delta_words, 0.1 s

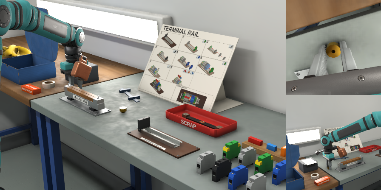R -305 619 1939, 0 100 0, 82 0 57, 25. Camera 635, -1 32 95, 100 3 0

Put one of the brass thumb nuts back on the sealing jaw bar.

R up 3 ccw 5 close 25
